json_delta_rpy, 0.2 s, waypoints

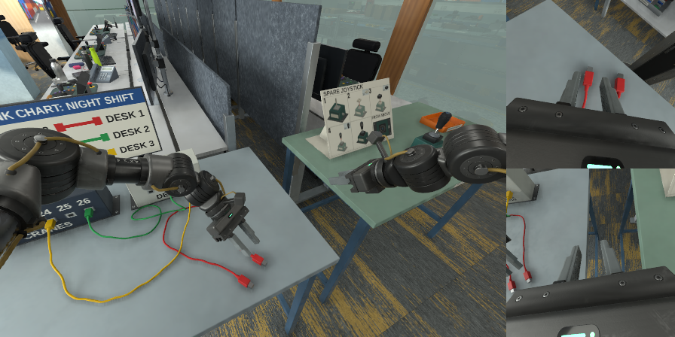R 563 -293 1038, 64 38 -67, 50 -86 0, 33. L 453 -32 909, -45 -58 -68, -79 61 0, 33. Base. Camera 135 -8 1452, 76 -7 -64, -10 -100 0

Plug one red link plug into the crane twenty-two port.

{"right": {"position": {"x": 0.1, "y": 0.0, "z": 0.0}}, "left": {"position": {"x": -5.5, "y": -6.7, "z": -20.1}, "rotation": {"roll": 0.2, "pitch": 0.0, "yaw": 0.0}}}
